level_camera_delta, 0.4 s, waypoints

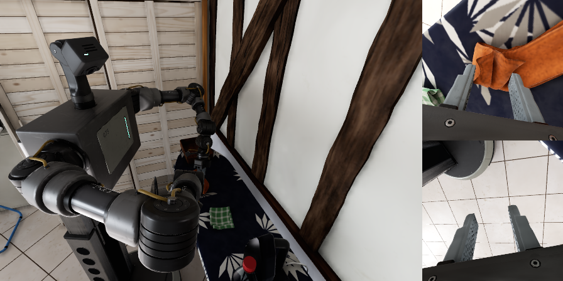R -115 699 433, -21 98 -3, 90 19 -38, 40. L -47 780 856, -8 93 -37, 37 37 85, 43. Base. Camera 1760, 1 53 85, 100 -1 0

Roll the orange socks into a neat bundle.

R500500500 L499468530515539489506 B500500500
